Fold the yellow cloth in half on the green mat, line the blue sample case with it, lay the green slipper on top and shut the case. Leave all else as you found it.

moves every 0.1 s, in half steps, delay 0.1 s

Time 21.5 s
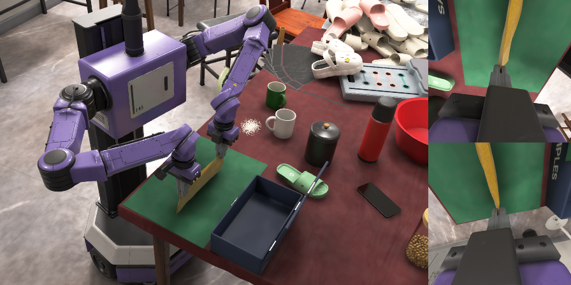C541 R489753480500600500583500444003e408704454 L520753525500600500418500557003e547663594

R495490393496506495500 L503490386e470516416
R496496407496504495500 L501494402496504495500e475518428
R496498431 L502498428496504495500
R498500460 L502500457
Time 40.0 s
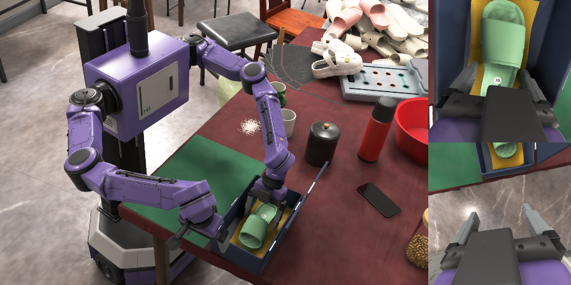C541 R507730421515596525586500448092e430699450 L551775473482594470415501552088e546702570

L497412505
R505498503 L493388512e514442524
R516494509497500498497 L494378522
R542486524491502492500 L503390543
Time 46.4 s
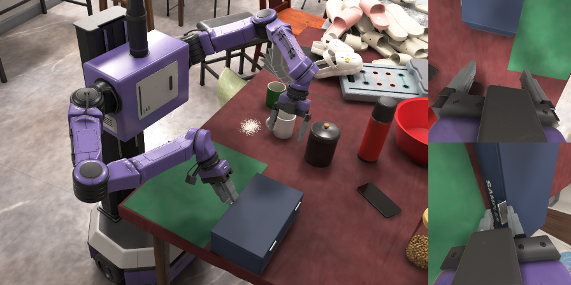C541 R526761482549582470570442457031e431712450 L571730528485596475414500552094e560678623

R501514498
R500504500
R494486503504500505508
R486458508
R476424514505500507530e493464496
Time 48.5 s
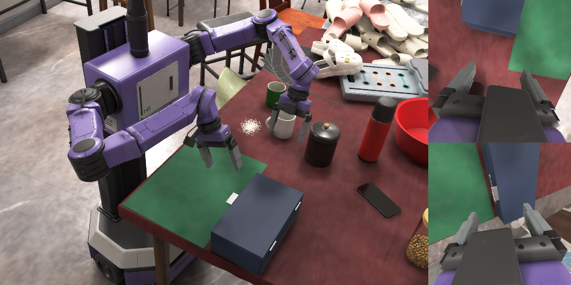C541 R520729486533592480579461452094e433692451 L572730528485596475414500552094e560678623

hold
hold
hold
hold
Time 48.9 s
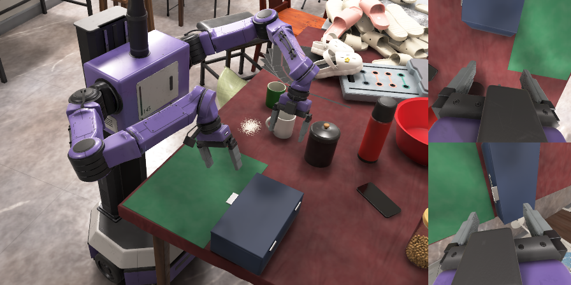C541 R520729486533592480579461452094e433692451 L572730528485596475414500552094e560678623

done
